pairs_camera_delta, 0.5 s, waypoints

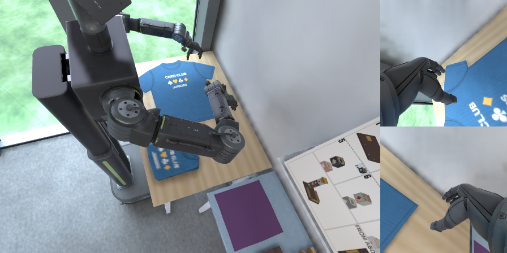R 175 -101 1021, -9 47 88, 95 -23 22, 62, tips 13 2 105, 18 76 105, 3 78 105, -10 77 102, -23 79 90. L 22 -414 1202, -9 47 88, -95 23 -22, 63, tips 13 -2 105, 18 -77 106, 3 -79 105, -10 -77 102, -23 -79 90. Base. Camera 1803, 9 -47 -88

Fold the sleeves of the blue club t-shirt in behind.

R: position x=-43 y=+14 z=+84 rotation rx=+0.4 ry=-0.1 rz=-0.5 grip=-10 thumb thumb_x=+0 thumb_y=+4 thumb_z=+0 index index_x=+0 index_y=-6 index_z=+0 middle middle_x=+0 middle_y=-6 middle_z=+0 ring ring_x=+0 ring_y=-6 ring_z=+0 little little_x=+0 little_y=-4 little_z=+2 | L: position x=-28 y=-25 z=+85 rotation rx=+0.4 ry=-0.2 rz=-0.7 grip=-21 thumb thumb_x=+1 thumb_y=-17 thumb_z=-2 index index_x=+0 index_y=+11 index_z=-1 middle middle_x=+0 middle_y=+10 middle_z=-1 ring ring_x=+0 ring_y=+6 ring_z=+0 little little_x=+0 little_y=+5 little_z=+1 | base forward=+0 left=+0 turn_left=+0.0
